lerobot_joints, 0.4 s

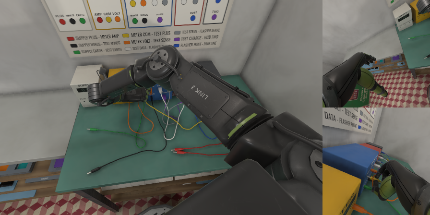R joints 89 1 -129 57 -105 109 -11, 565 -211 77, 26 -46 -85, -33 -87 37, 0, tips 17 36 107, 18 55 109, 6 45 62, -10 43 56, -22 42 51. L joints 111 96 -86 142 81 -81 46, 332 327 258, 0 0 -100, -100 0 0, 96, tips 15 12 123, 21 -106 124, 4 -106 125, -13 -107 122, -28 -104 102. Torso joints 461. Base. Head -29 50. Camera 89 -36 576, 57 -32 -76, -49 -87 0
{"right_j1.pos": 89.1, "right_j2.pos": 1.1, "right_j3.pos": -129.0, "right_j4.pos": 57.2, "right_j5.pos": -105.0, "right_j6.pos": 108.5, "right_j7.pos": -10.7, "right_grip.pos": 0, "right_thumb_x.pos": 17.3, "right_thumb_y.pos": 36.0, "right_thumb_z.pos": 106.5, "right_index_x.pos": 18.5, "right_index_y.pos": 55.1, "right_index_z.pos": 109.0, "right_middle_x.pos": 6.4, "right_middle_y.pos": 45.5, "right_middle_z.pos": 62.5, "right_ring_x.pos": -9.8, "right_ring_y.pos": 43.0, "right_ring_z.pos": 55.9, "right_little_x.pos": -22.0, "right_little_y.pos": 41.5, "right_little_z.pos": 50.8, "left_j1.pos": 110.9, "left_j2.pos": 96.1, "left_j3.pos": -86.4, "left_j4.pos": 141.7, "left_j5.pos": 81.4, "left_j6.pos": -81.0, "left_j7.pos": 46.4, "left_grip.pos": 100, "left_thumb_x.pos": 15.0, "left_thumb_y.pos": 12.0, "left_thumb_z.pos": 123.1, "left_index_x.pos": 21.1, "left_index_y.pos": -105.7, "left_index_z.pos": 124.2, "left_middle_x.pos": 4.0, "left_middle_y.pos": -106.2, "left_middle_z.pos": 125.3, "left_ring_x.pos": -12.5, "left_ring_y.pos": -106.9, "left_ring_z.pos": 121.5, "left_little_x.pos": -28.1, "left_little_y.pos": -104.4, "left_little_z.pos": 102.2, "t1.pos": 460.6, "forward.pos": 0.0, "left.pos": 0.0, "turn_left.pos": 0.0, "pan.pos": -29.2, "tilt.pos": 49.5}

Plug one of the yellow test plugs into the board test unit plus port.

{"right_j1.pos": 89.0, "right_j2.pos": 0.8, "right_j3.pos": -129.1, "right_j4.pos": 56.1, "right_j5.pos": -105.2, "right_j6.pos": 108.2, "right_j7.pos": -11.6, "right_grip.pos": 0, "right_thumb_x.pos": 20.2, "right_thumb_y.pos": 58.0, "right_thumb_z.pos": 92.5, "right_index_x.pos": 23.5, "right_index_y.pos": 34.1, "right_index_z.pos": 93.0, "right_middle_x.pos": 6.4, "right_middle_y.pos": 45.5, "right_middle_z.pos": 62.6, "right_ring_x.pos": -10.0, "right_ring_y.pos": 43.8, "right_ring_z.pos": 55.1, "right_little_x.pos": -21.7, "right_little_y.pos": 41.5, "right_little_z.pos": 50.8, "left_j1.pos": 110.9, "left_j2.pos": 96.0, "left_j3.pos": -86.5, "left_j4.pos": 141.7, "left_j5.pos": 81.3, "left_j6.pos": -80.9, "left_j7.pos": 46.4, "left_grip.pos": 100, "left_thumb_x.pos": 15.0, "left_thumb_y.pos": 12.0, "left_thumb_z.pos": 123.1, "left_index_x.pos": 21.1, "left_index_y.pos": -105.7, "left_index_z.pos": 124.2, "left_middle_x.pos": 4.0, "left_middle_y.pos": -106.2, "left_middle_z.pos": 125.3, "left_ring_x.pos": -12.5, "left_ring_y.pos": -106.9, "left_ring_z.pos": 121.5, "left_little_x.pos": -28.1, "left_little_y.pos": -104.4, "left_little_z.pos": 102.2, "t1.pos": 460.6, "forward.pos": 0.1, "left.pos": 0.1, "turn_left.pos": 0.0, "pan.pos": -29.2, "tilt.pos": 49.5}
